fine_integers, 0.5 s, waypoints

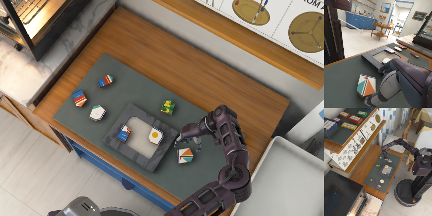R 439 -250 59, -42 2 -91, 3 100 0, 47, tips 13 -1 105, 12 80 106, 5 37 62, -8 34 55, -18 33 50. Base. Camera 43 -194 1402, 37 4 -93, 18 -98 3
43922,-24986,5943,-413,-27049,-124,4738,1286,-149,10473,1226,8043,10555,524,3655,6206,-841,3368,5517,-1817,3310,4965,0,0,0

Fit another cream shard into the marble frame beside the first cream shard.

41658,-24973,2990,-425,-27059,-126,4093,1289,344,10487,1275,7572,10571,524,3703,6236,-845,3367,5456,-1834,3315,4922,4,18,0
